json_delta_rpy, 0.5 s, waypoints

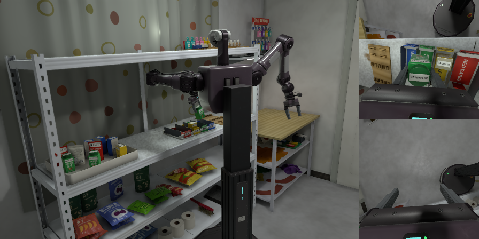R 72 -591 127, -28 -10 -95, -20 98 -4, 110. L 431 1 178, 10 -29 -95, -31 90 -30, 53. Base. Camera -1394 811 633, 91 -33 -26, -35 -94 -5

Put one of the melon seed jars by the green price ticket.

{"right": {"position": {"x": 0.6, "y": -0.8, "z": -0.6}, "rotation": {"roll": 0.1, "pitch": 0.0, "yaw": 0.0}}, "left": {"position": {"x": 3.2, "y": -3.7, "z": -33.9}, "rotation": {"roll": 6.5, "pitch": 2.2, "yaw": 0.1}, "grip": 0.43}, "base": {"forward": -0.2, "left": 0.2, "turn_left": 0.0}}
